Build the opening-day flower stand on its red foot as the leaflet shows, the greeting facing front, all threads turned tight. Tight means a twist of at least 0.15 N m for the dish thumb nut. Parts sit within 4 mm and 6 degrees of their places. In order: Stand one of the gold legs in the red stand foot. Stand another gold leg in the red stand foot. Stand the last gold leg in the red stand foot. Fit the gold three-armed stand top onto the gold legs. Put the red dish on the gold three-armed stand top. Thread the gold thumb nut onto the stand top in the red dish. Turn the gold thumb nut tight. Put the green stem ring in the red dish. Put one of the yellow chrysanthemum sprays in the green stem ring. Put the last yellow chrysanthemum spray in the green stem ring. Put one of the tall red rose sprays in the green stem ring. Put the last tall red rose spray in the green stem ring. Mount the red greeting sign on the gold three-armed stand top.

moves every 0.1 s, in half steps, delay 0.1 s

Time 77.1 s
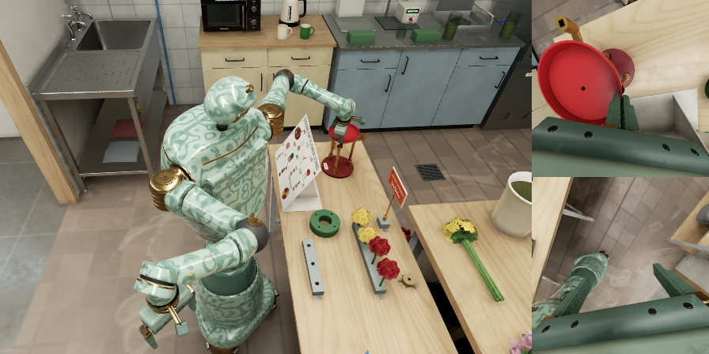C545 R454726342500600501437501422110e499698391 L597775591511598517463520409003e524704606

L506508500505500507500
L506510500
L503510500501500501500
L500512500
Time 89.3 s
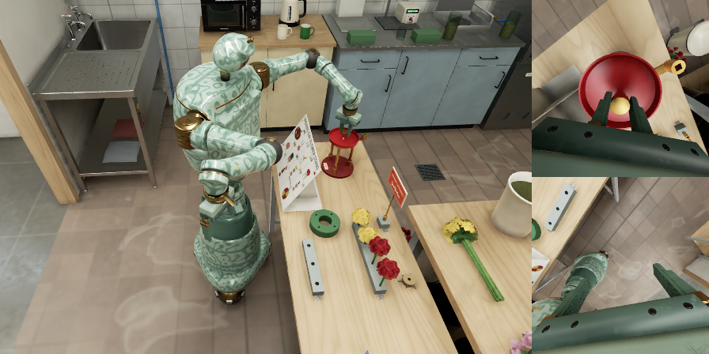C545 R474726421500600501452501412110e509698477 L604777608502600502579500439030e558706662

hold
hold
hold
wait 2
L500500500497516500500
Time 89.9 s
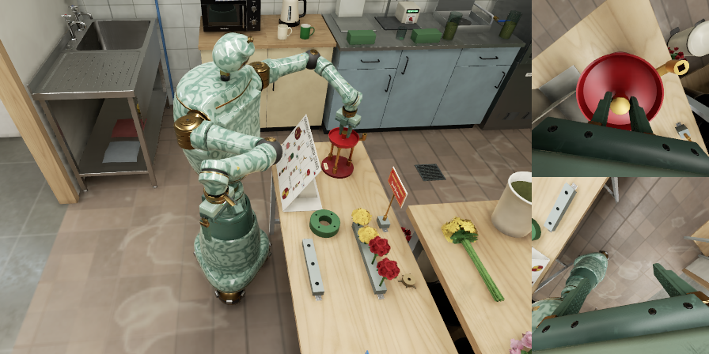C545 R474726421500600501452501412110e509698477 L604779608502600502579500439030e558706661

L500502500499536501500
L497502500501566501500
L497502500500592503500
L499502501502604504500
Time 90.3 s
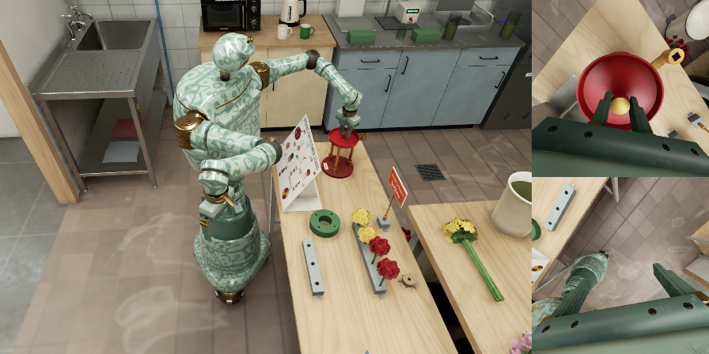C545 R474726421500600501452501412110e509698477 L604779607503600501552500414030e558707662

L499502501503606505500
L499502501503606505500
L499502501504606504500
L499502501504606504500
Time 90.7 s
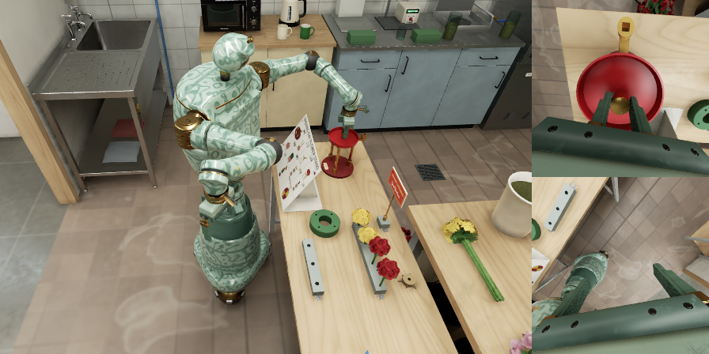C545 R474726421500600501452501412110e509698477 L604779607502600501475501403030e558709662

L500502503504606504500e503502494
L500502503503606503500
L500502503504608501500
L499502504504608501500
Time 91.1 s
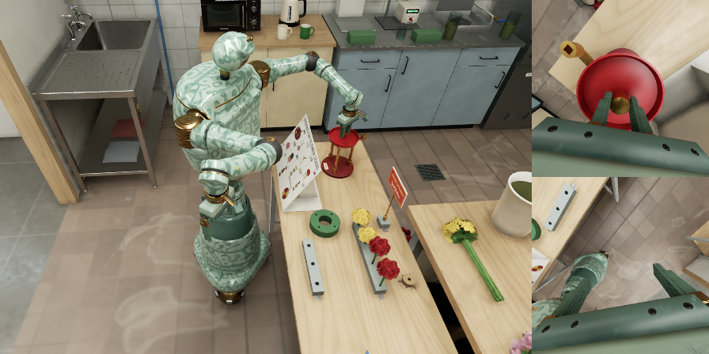C545 R474726421500600501452501412110e509698477 L604779607501600501413501450030e558710662

L500500503504606501500
L500500503503606503500
L500500503503606503500
L500500503503606503500e503502497
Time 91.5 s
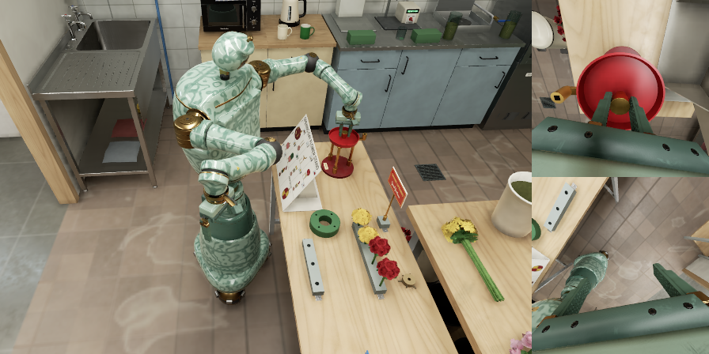C545 R474726421500600501452501412110e509698477 L604779607502600502407501537030e557711662

L501502501504606504500
L501502501504606504500
L499502501503606503500
L499502501503606503500
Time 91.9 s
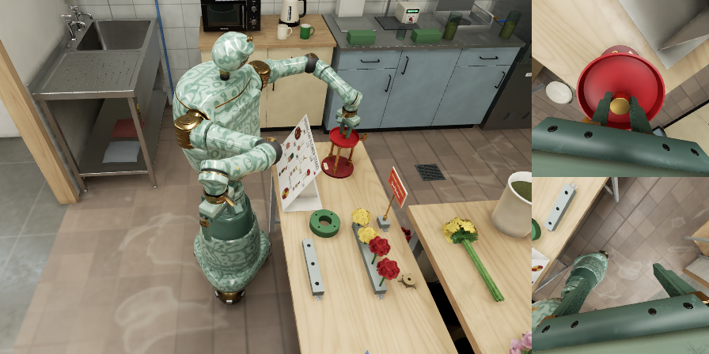C545 R474726421500600501452501412110e509698477 L604779607502600502453499588030e557712662

L500502503504606504500
L501502501504606504500e503500497
L500504500503606503500
L499504501503606503500
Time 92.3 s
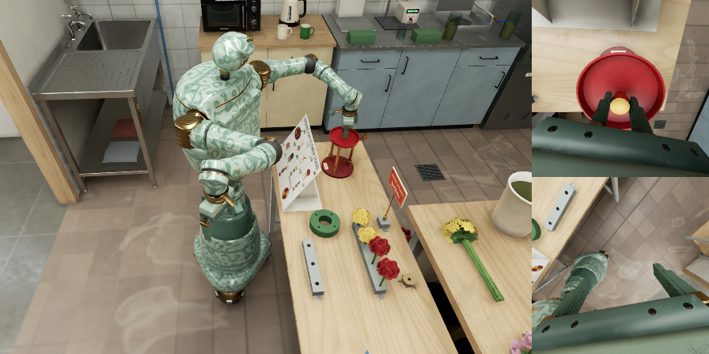C545 R474726421500600501452501412110e509698477 L604778607502600501530498595030e557712662

L499502501504608501500
L499502501504608501500
L499502501504600501500
L500502500504562501500
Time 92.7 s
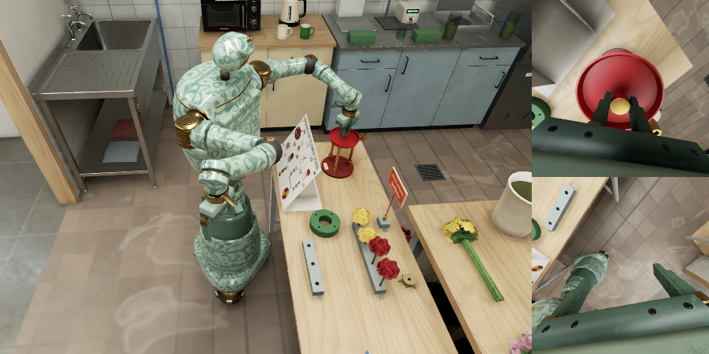C545 R474726421500600501452501412110e509698477 L604779608502600501589498545030e556714663

hold
hold
hold
hold
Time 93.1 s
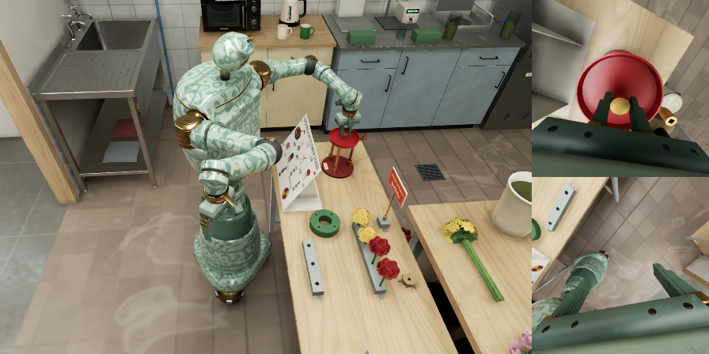C545 R474726421500600501452501412110e509698477 L604779607502600501596498528030e557714662

hold
L499500501
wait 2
L499502501501500499511
hold
L500500500
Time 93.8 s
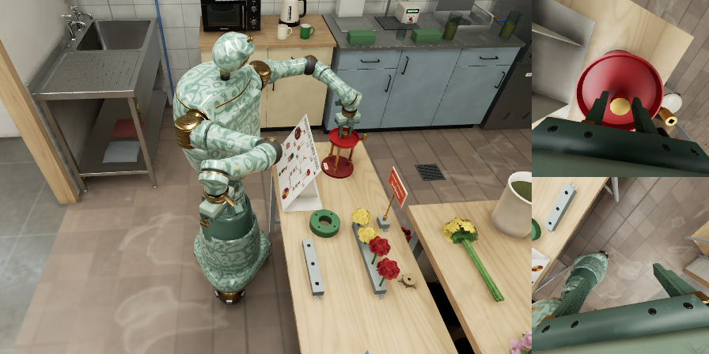C545 R474726421500600501452501412110e509698477 L603779608502600502596497528041e557714662

hold
L500498500500492500500
L499498501499456499500
L499500501499416499500
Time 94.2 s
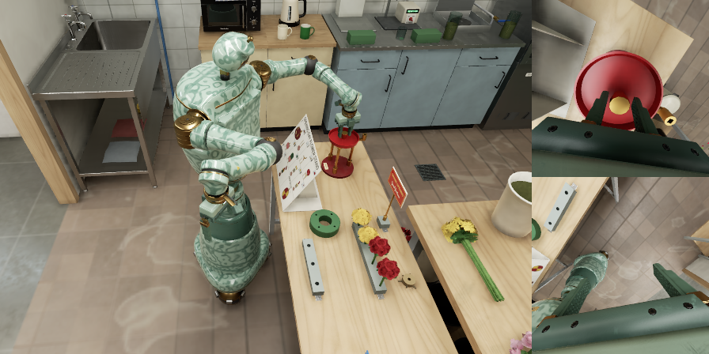C545 R474726421500600501452501412110e509698477 L604779608502600502591497541041e557714662

L500500500500396497500e503492497
L500498500498392496500
L500498500498392496500
L497500500497392497500
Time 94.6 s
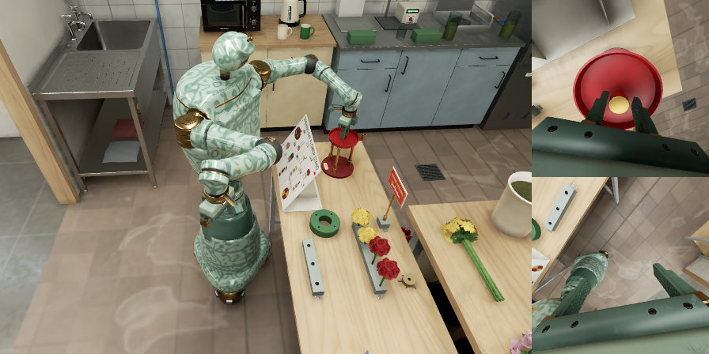C545 R474726421500600501452501412110e509698477 L604779608502600502534497594041e557713662

L499500499497392497500
L500498500499392499500
L500498500499392499500e504488498
L499500501500392497500
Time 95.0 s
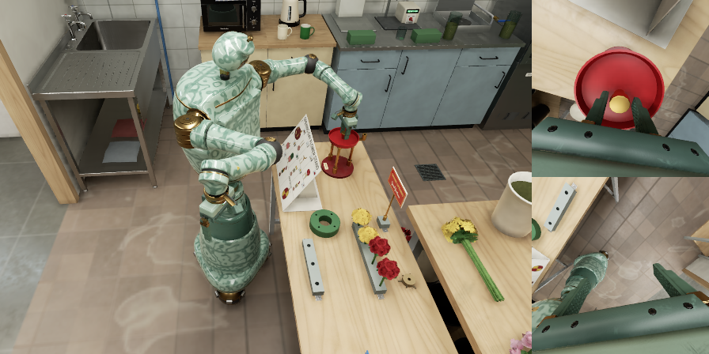C545 R474726421500600501452501412110e509698477 L604779608501600502446499584041e557711662

L499498501498392496500
L499498499497392497500
L499500499499392499500
L500500500499392499500
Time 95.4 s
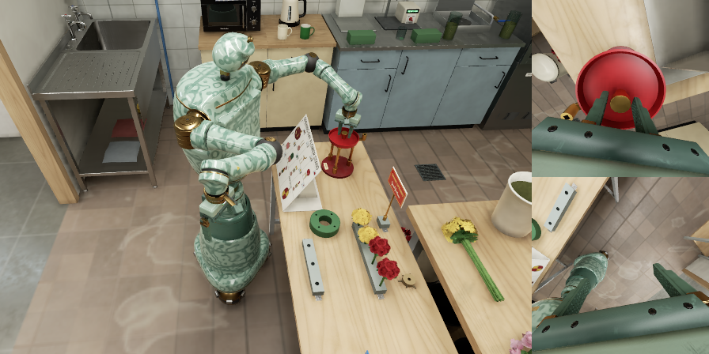C545 R474726421500600501452501412110e509698477 L603779608501600501402501519041e558710662

L500498500497392497500
L499498501498392496500
L499500501500394497500
L500500500499394499500e501490499
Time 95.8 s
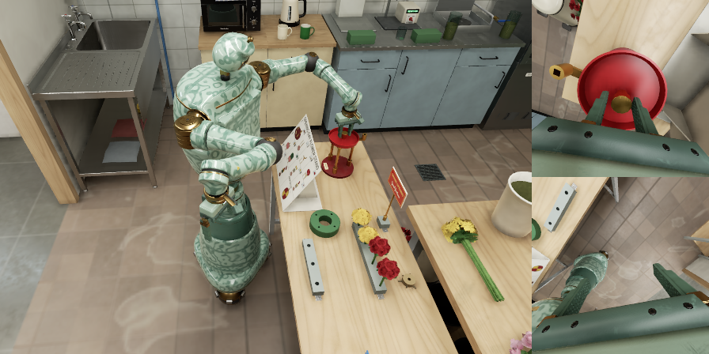C545 R474726421500600501452501412110e509698477 L604779608502600501418502442041e557710662

L499500499497392497500
L499498499497392497500
L499500501499392499500
L500498500499392499500
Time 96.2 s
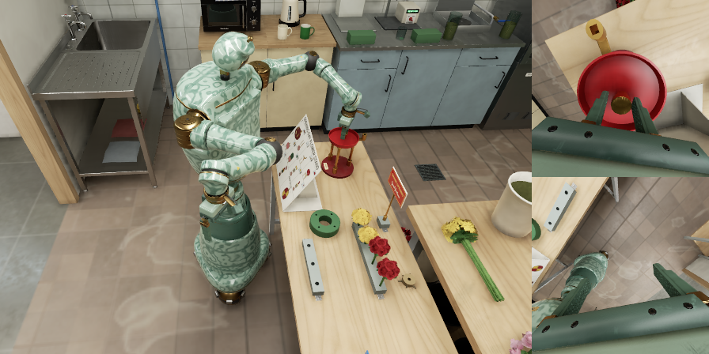C545 R474726421500600501452501412110e509698477 L604779608502600501476501403041e558708662

L500498500498392496500
L500498500498392496500
L499500501497392497500e503492497
L499500501497400497500
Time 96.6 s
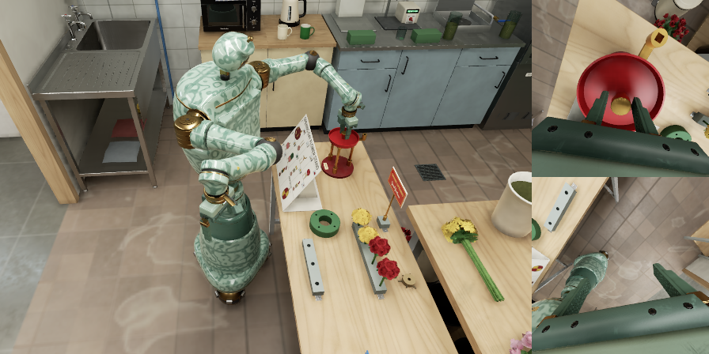C545 R474726421500600501452501412110e509698477 L604779608503600501554499416041e558707662

L500498500499438499500
L500500500500478500500
hold
hold
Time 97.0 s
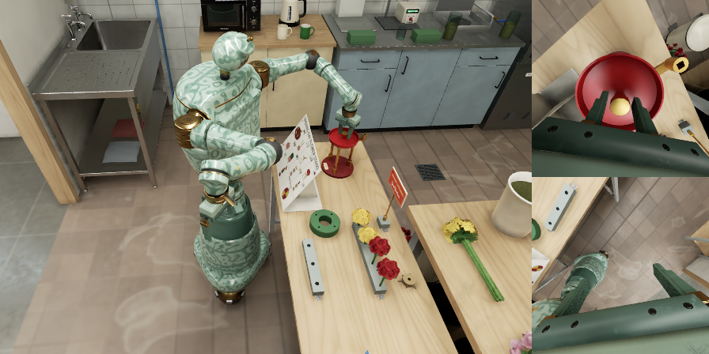C545 R474726421500600501452501412110e509698477 L604779608503600501575499434041e558707662

L497498500500502500460
hold
L499498501500500500500
L500498500
L500498500500502500500
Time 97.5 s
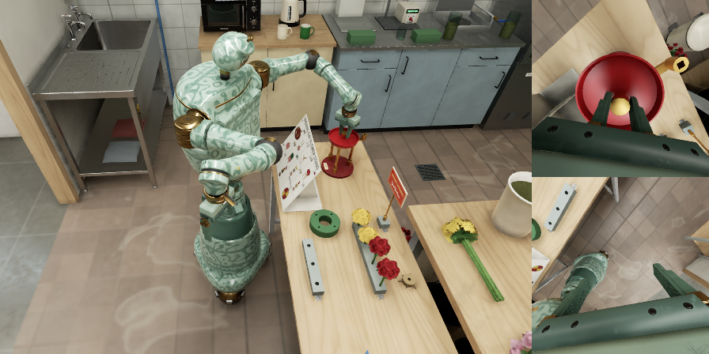C545 R474726421500600501452501412110e509698477 L604779608503600501575499434030e558707662

L499500499500516500500
L497500500500534500500
L499500501501564501500
L500500500501592501500
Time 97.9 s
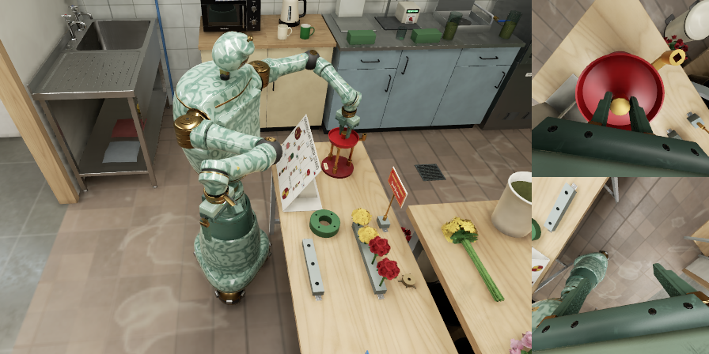C545 R474726421500600501452501412110e509698477 L604779607503600501547499412030e558707662

L500500500503604503500
L499500501503606503500
L499502501503606503500
L499502501503606503500e503500497
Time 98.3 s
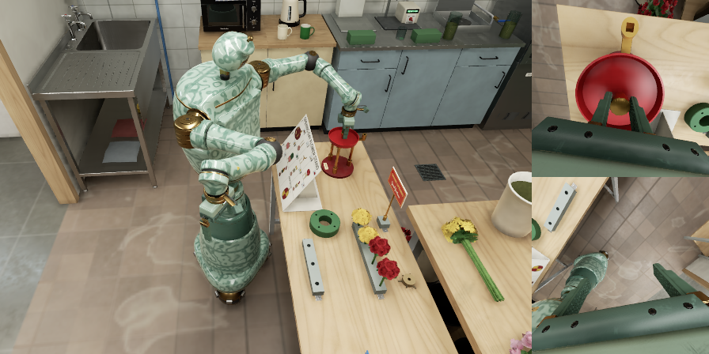C545 R474726421500600501452501412110e509698477 L604779607503600499479500402030e557709663

L499502501506606503500
L499502501506606503500
L499502501504606501500
L500500503504606501500
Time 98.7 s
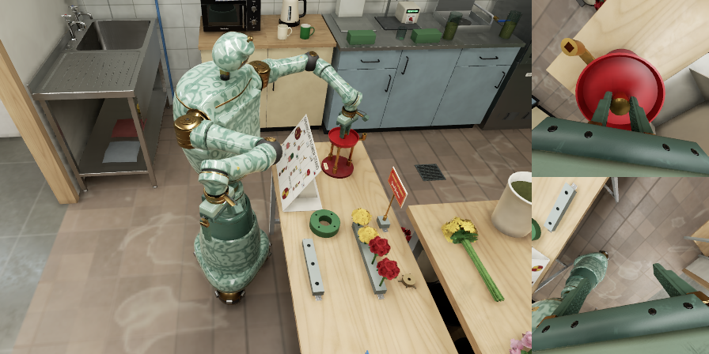C545 R474726421500600501452501412110e509698477 L604779607501600500415501447030e557709662

L500500503504606501500
L499500501503606500500
L499500501501606501500
L500500503503606503500e501500499
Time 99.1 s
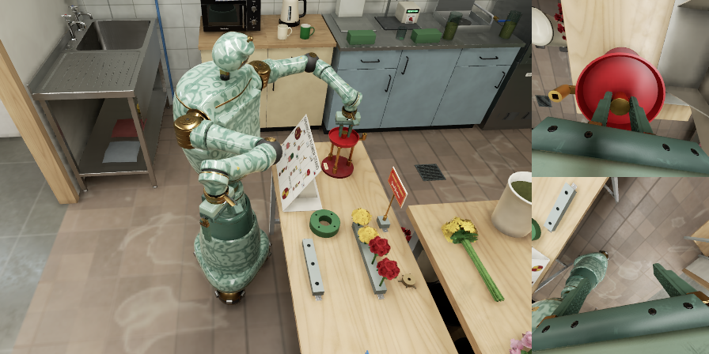C545 R474726421500600501452501412110e509698477 L603779607501600501403501523030e557711662

L501500501503606503500
L501500501503606503500
L500500503503606503500
L500500503503606503500
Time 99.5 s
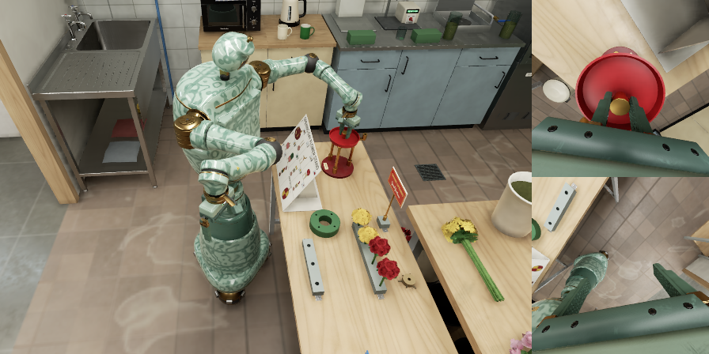C545 R474726421500600501452501412110e509698477 L604779607501600501449499586030e557712662

L499500501501606501500
L499502501503606500500
L500502500504606501500e501500499
L500502500504606501500
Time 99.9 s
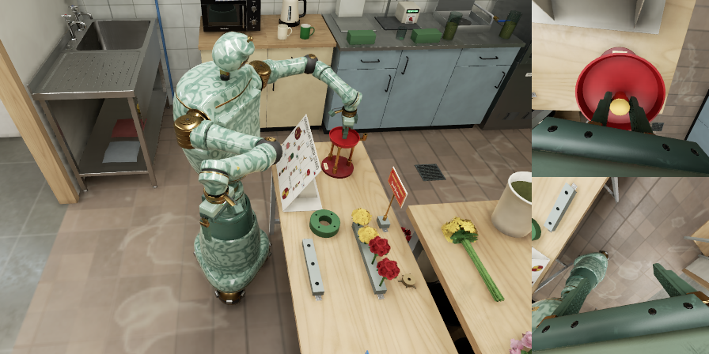C545 R474726421500600501452501412110e509698477 L603779608502600501526499597030e557712662

L501502501504606501500
L500502503504606501500
L499502501504606501500
L499502501504600501500
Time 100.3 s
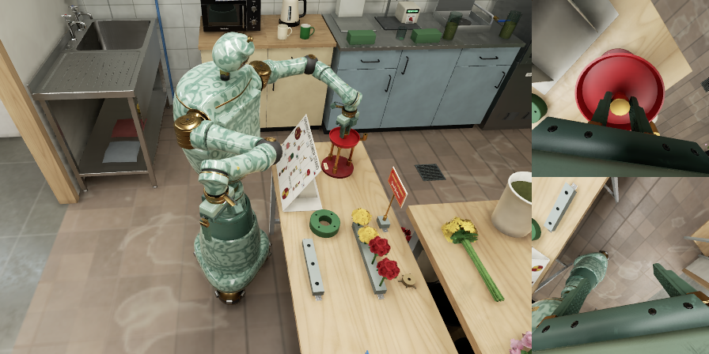C545 R474726421500600501452501412110e509698477 L604779608502600501587498549030e557714662

L500500500503562500500
L500498500501522499500
hold
hold
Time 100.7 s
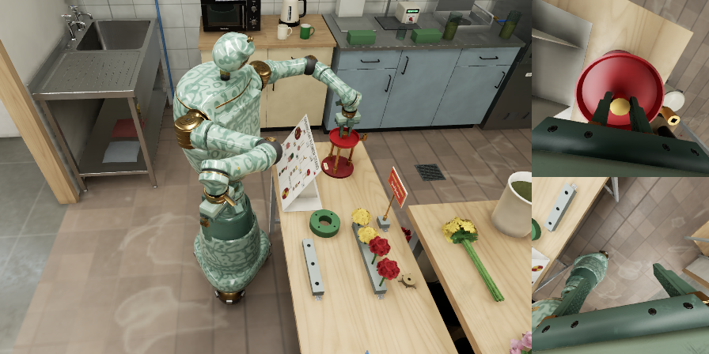C545 R474726421500600501452501412110e509698477 L604779608503600501597497523030e557714663

L500500500500500500511
hold
hold
hold
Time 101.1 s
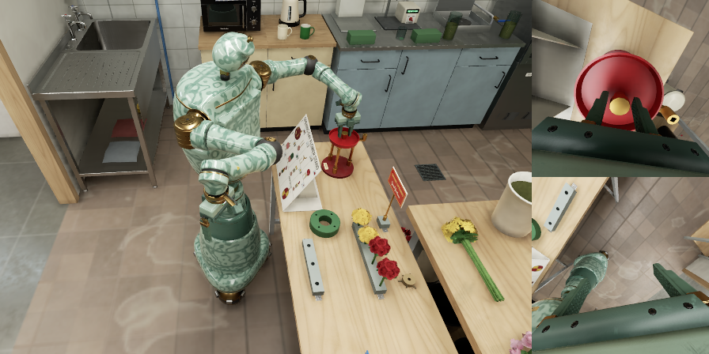C545 R474726421500600501452501412110e509698477 L604780608502600501597497523041e557714662

L499498501501492499500
L499498501500454497500
L500500500499414499500
L500500500497394497500e503492497
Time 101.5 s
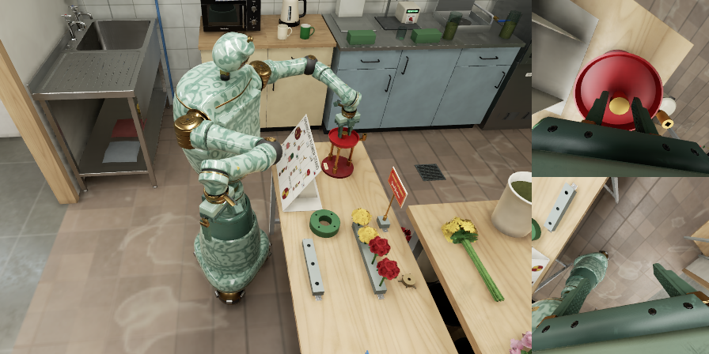C545 R474726421500600501452501412110e509698477 L604780608502600502578497562041e557714662

L499498499497390497500
L497498500497392497500
L499500501497392497500
L500498500500390497500
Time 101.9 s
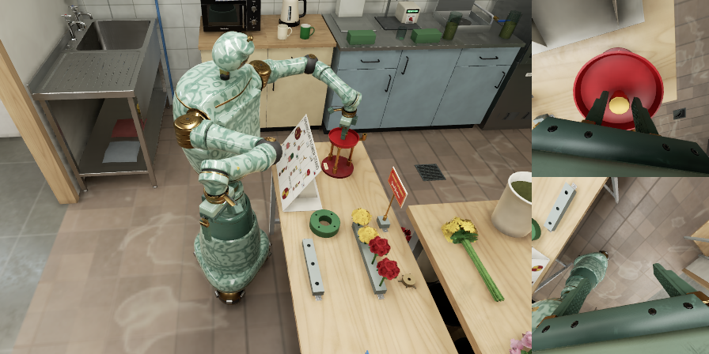C545 R474726421500600501452501412110e509698477 L604780608502600501508498600041e557713662

L500498500500390497500
L500500500497392497500e503488500
L499500501497392497500
L500498500497392497500
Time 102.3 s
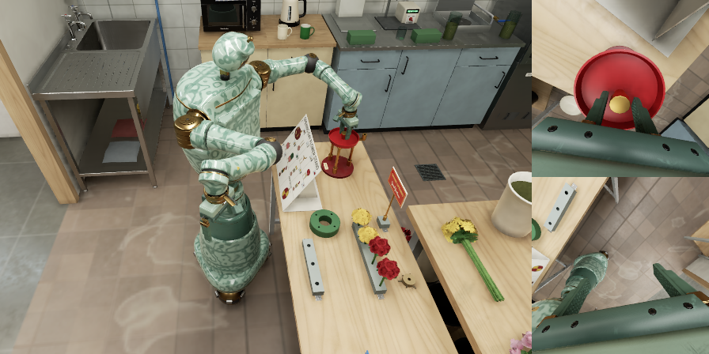C545 R474726421500600501452501412110e509698477 L604780608502600501440500580041e557711662

L499498499497392497500
L497500500499390499500
L499500501500390497500
L500498500498392496500
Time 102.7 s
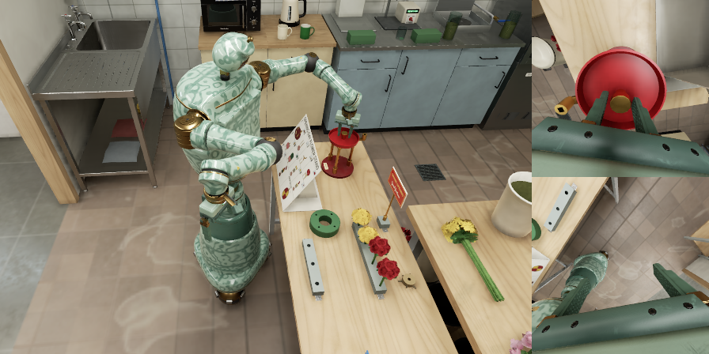C545 R474726421500600501452501412110e509698477 L604780608502600502401502511041e557710662

L500498500497392497500
L500500500497392497500
L500500500497390497500
L499498499497390497500e503492497
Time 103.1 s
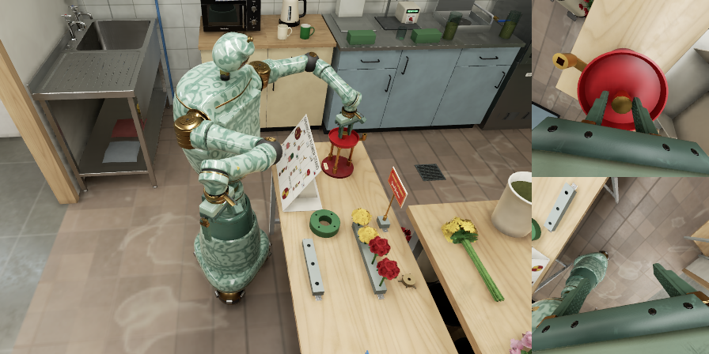C545 R474726421500600501452501412110e509698477 L604780608503600501424503435041e557710662

L499498501497392497500
L499498501497392497500
L499500501499390499500
L500500500499390499500
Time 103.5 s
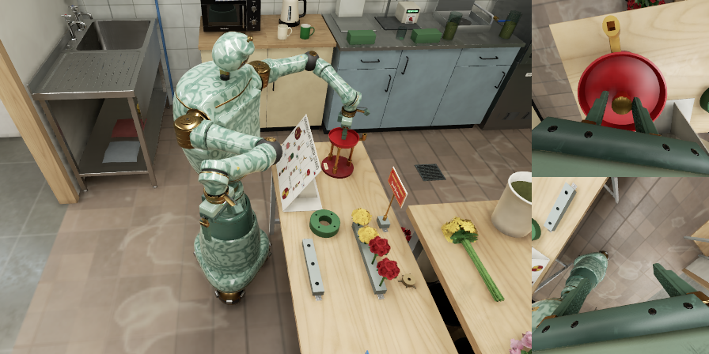C545 R474726421500600501452501412110e509698477 L604780608502600501506501400041e557709662

L500500500497392497500
L499498499498392496500e503490497
L497498500498398496500
L500498500499436499500
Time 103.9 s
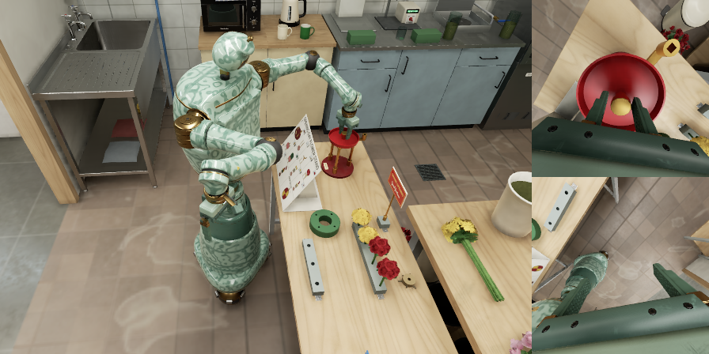C545 R474726421500600501452501412110e509698477 L603779608503600502573499432041e558707662

hold
L500500500500496500500
hold
L497500500500502500460
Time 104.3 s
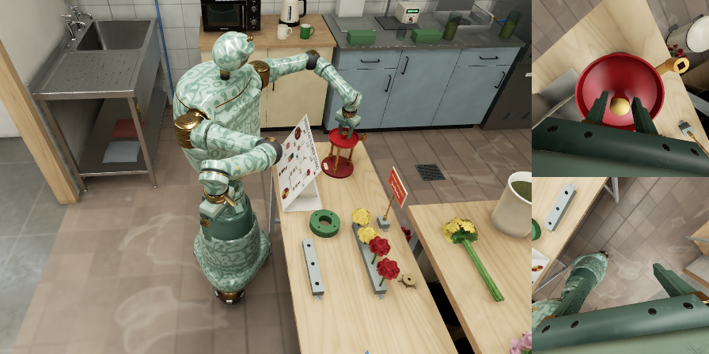C545 R474726421500600501452501412110e509698477 L604780608503600502576499435041e558707662

hold
hold
hold
L499500501500508500500
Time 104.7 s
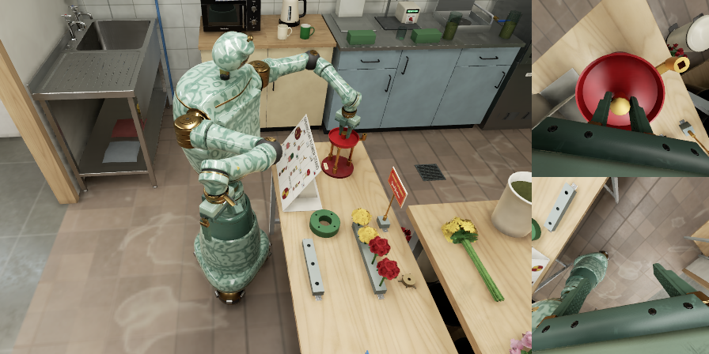C545 R474726421500600501452501412110e509698477 L604780608503600502575499434030e558707662

L500500500500522500500
L500500500501548501500
L500500500501580501500
L499500501503600503500
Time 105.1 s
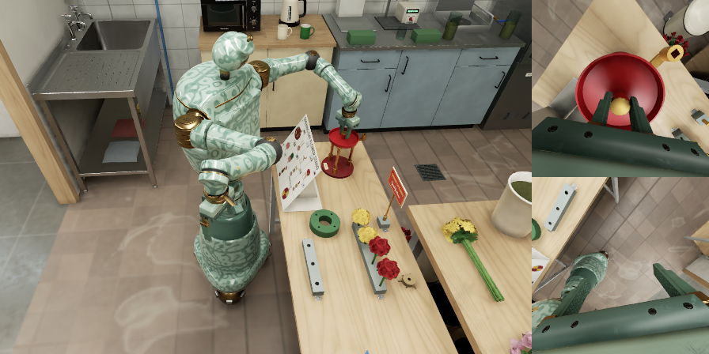C545 R474726421500600501452501412110e509698477 L604780607503600501547500412030e558708662

L499500501503606503500
L499502501503606503500
L499502501504606504500e503500497
L499502501506606503500
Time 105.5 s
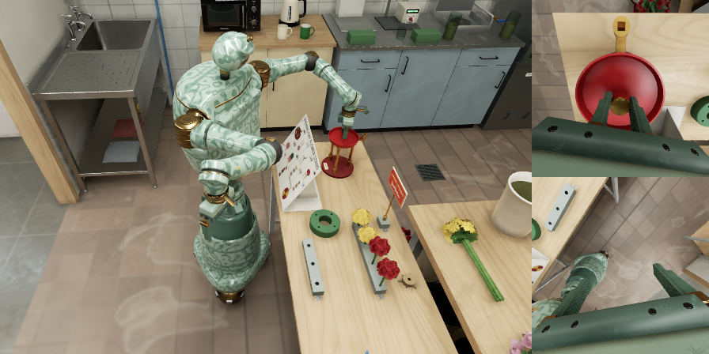C545 R474726421500600501452501412110e509698477 L604779607503600500470501405030e557709662

L499502501506606503500
L499502501504606501500
L500502503504606501500
L500502503504606501500
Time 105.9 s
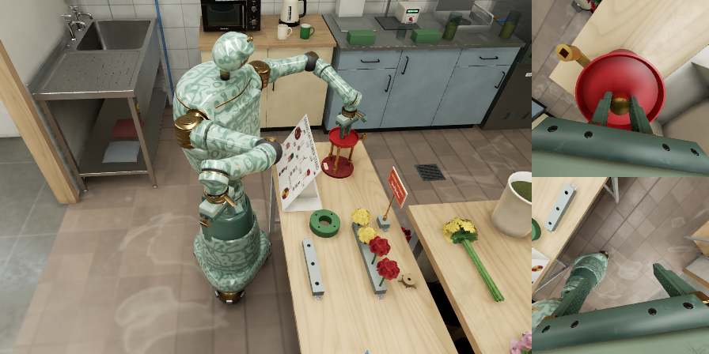C545 R474726421500600501452501412110e509698477 L603780607502600500407502464030e557710662

L500500500504606501500
L500500500504606501500
L500500503504606501500e501498499
L500500503501606501500
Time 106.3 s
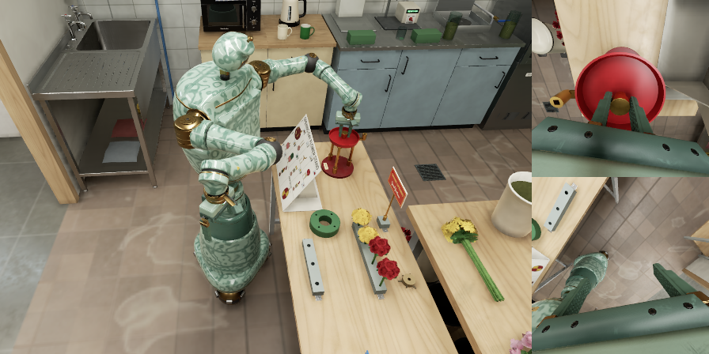C545 R474726421500600501452501412110e509698477 L604780607502600501406502533030e557711662

L499500501503604503500
L499500501503606503500
L501500501503606503500
L500500503503606503500
